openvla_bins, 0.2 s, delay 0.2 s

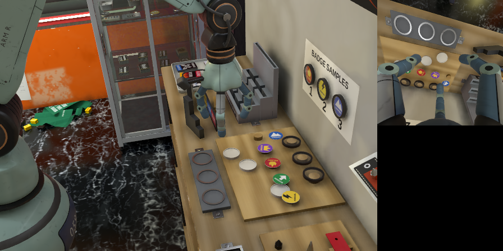R 81 -16 946, 8 84 53, 14 -54 83, 85, tips 0 -51 147, 44 25 147, -44 25 147. Base. Camera 629, -9 -84 -54

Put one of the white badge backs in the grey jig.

133 138 139 130 130 129 89 128 134 128 123 125 128 133 125 128 128 128 128
